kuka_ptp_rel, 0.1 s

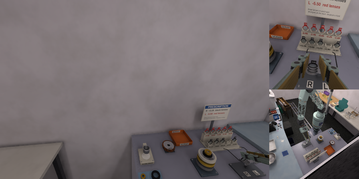R joints 72 38 128 97 49 18, 478 -570 139, 79 0 -62, 0 -100 0, 34. Torso joints 148. Camera 72 198 757, 93 -11 -34, -12 -99 0

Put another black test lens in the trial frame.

PTP_REL {A1 -0.98, A2 -0.68, A3 0.19, A4 0.54, A5 -0.33, A6 0.59}
